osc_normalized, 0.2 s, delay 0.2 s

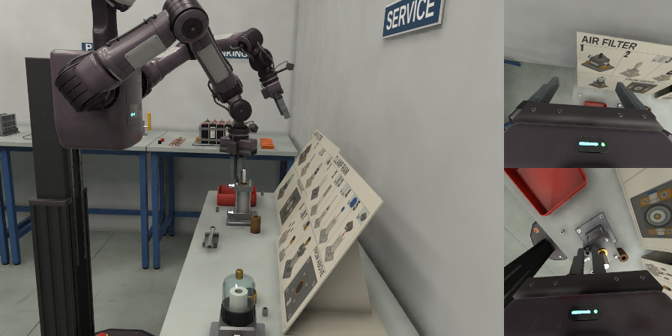R 451 20 143, 0 0 -100, 89 -45 -1, 14. L 611 253 324, 45 2 -89, 4 -100 0, 110. Base. Camera 485 -1217 462, 1 97 -23, 100 0 4

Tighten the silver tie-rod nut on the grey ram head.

[0.001, 0.000, 0.000, 0.012, -0.007, 0.698, 0.75, 0.000, 0.000, 0.000, 0.000, 0.000, 0.000, -1.00, 0.000, 0.000, 0.000]
